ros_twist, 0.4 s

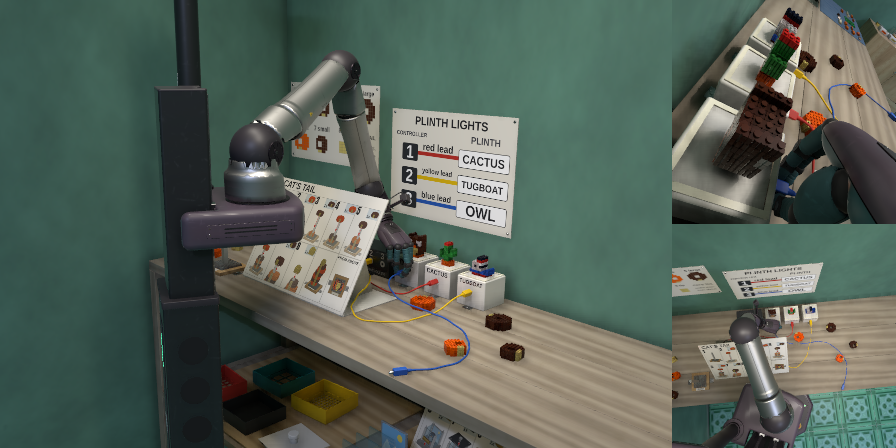R 479 172 47, 7 0 -100, 25 -97 2, 12, tips 10 33 124, 17 59 125, 6 61 127, -10 43 56, -22 42 51. Base. Camera -213 -1427 602, 29 93 -24, 95 -30 0

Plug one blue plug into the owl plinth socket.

twist: {linear: {x: -0.002, y: 0.000, z: 0.005}, angular: {x: -0.03, y: 0.02, z: 0.35}}
gripper: {position: 0.023}
thumb: {thumb_x: 0.009, thumb_y: -0.009, thumb_z: 0.000}
index: {index_x: 0.013, index_y: 0.008, index_z: 0.000}
middle: {middle_x: 0.002, middle_y: 0.009, middle_z: -0.001}
ring: {ring_x: 0.001, ring_y: -0.005, ring_z: 0.019}
little: {little_x: 0.000, little_y: -0.005, little_z: 0.016}
cmd_vel: {linear: {x: 0.000, y: 0.000}, angular: {z: 0.000}}
